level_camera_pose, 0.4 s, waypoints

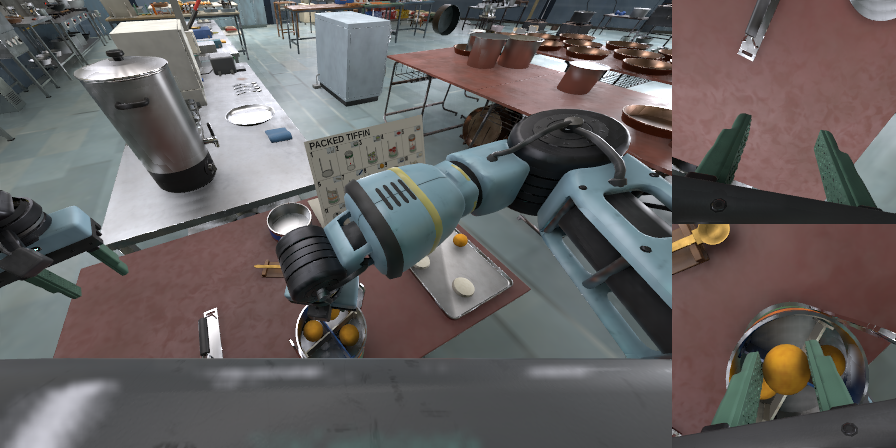R -11 440 176, 10 98 16, 98 -7 -16, 37. L -399 341 179, 0 100 0, -77 0 -63, 56. Base. Head 0 49. Camera 587, 0 75 66, 100 0 0
R497610294510598516598493484037 L400585295500600500423500437056 B500500500 E500500

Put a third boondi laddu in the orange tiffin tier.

R498619295510598516598493484035 L400585295500600500423500436056
